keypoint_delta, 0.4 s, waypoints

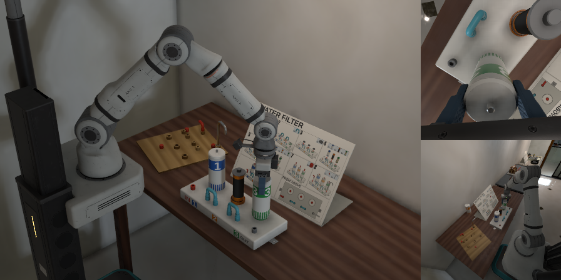R 164 1205 1620, -1 100 0, 14 0 99, 59. Base. Camera 1375, 0 54 84, 100 0 0

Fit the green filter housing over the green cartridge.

R503500503454499535545500459 B500500500
